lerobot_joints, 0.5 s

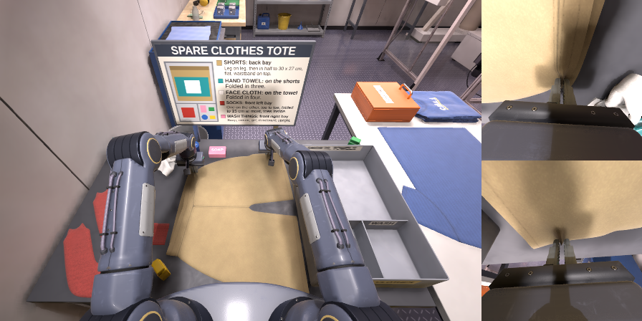R joints -5 86 -12 32 -17 35 14, 779 -136 17, 47 0 -88, 0 100 0, 9. L joints 0 71 -9 57 -16 41 7, 666 213 17, 18 0 -98, 0 100 0, 5. Torso joints 574. Base. Head 0 49. Camera 52 0 785, 66 0 -75, 0 -100 0
{"right_j1.pos": -5.4, "right_j2.pos": 86.4, "right_j3.pos": -11.6, "right_j4.pos": 32.4, "right_j5.pos": -16.6, "right_j6.pos": 35.4, "right_j7.pos": 14.0, "right_grip.pos": 8, "left_j1.pos": -0.1, "left_j2.pos": 70.8, "left_j3.pos": -9.1, "left_j4.pos": 57.3, "left_j5.pos": -16.2, "left_j6.pos": 41.5, "left_j7.pos": 7.3, "left_grip.pos": 4, "t1.pos": 574.1, "forward.pos": 0.0, "left.pos": 0.0, "turn_left.pos": 0.0, "pan.pos": 0.0, "tilt.pos": 48.7}

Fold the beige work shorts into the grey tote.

{"right_j1.pos": -9.5, "right_j2.pos": 74.1, "right_j3.pos": -13.4, "right_j4.pos": 49.7, "right_j5.pos": -17.2, "right_j6.pos": 31.7, "right_j7.pos": 16.7, "right_grip.pos": 3, "left_j1.pos": -1.8, "left_j2.pos": 64.4, "left_j3.pos": -9.5, "left_j4.pos": 64.3, "left_j5.pos": -16.3, "left_j6.pos": 41.4, "left_j7.pos": 8.0, "left_grip.pos": 5, "t1.pos": 573.9, "forward.pos": -0.1, "left.pos": 0.1, "turn_left.pos": 0.0, "pan.pos": 0.1, "tilt.pos": 48.6}
